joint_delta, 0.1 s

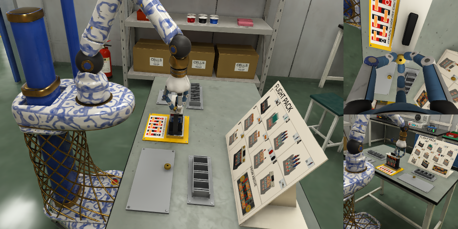R joints -9 19 -36 115 21 54 -22, 429 -121 139, 0 11 -99, 96 -29 -3, 18, tips 0 -18 147, 15 7 147, -14 9 146. Torso joints 527. Base. Camera 439 -1007 658, -3 85 -53, 100 6 4

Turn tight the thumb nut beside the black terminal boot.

R459512450500525509765485t500509496i487494494m508492495 B500500500
